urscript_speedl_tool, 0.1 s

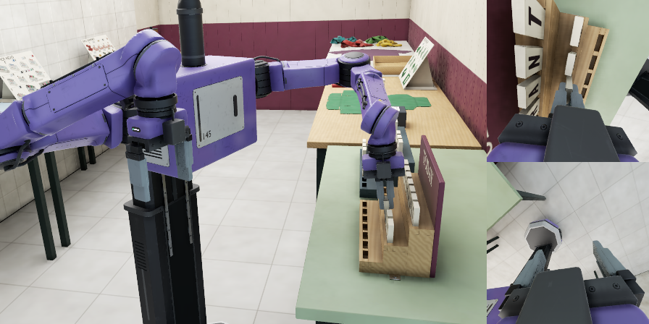R -149 318 786, 0 100 0, -58 0 -81, 94. L 331 525 1109, 11 99 -10, -97 13 21, 11. Base. Camera 648, -1 34 94, 100 4 0

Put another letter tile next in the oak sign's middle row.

speedl(in_tool([0.000, 0.000, 0.000, 0.00, 0.00, 0.00]), a=5) # right
rq_move(0) # right
speedl(in_tool([0.002, -0.004, 0.020, -0.15, -0.10, 0.00]), a=5) # left
rq_move(255) # left
set_base([0.000, 0.000, 0.00])
